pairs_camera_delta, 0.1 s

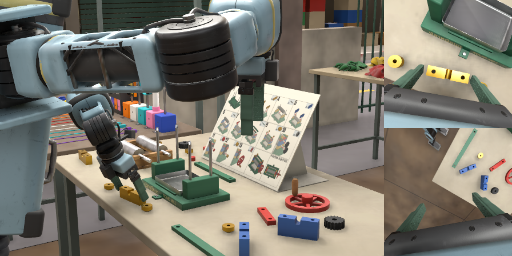R 112 -12 1039, 2 97 23, 27 -22 94, 110. L -168 172 1542, 33 81 48, 66 17 -73, 110. Base. Camera 544, -2 -97 -23

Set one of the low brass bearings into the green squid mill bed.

R: position x=+0 y=+0 z=+0 | L: position x=+0 y=+5 z=+1 rotation rx=+0.0 ry=+0.5 rz=+0.1 | base forward=+0 left=+0 turn_left=+0.0
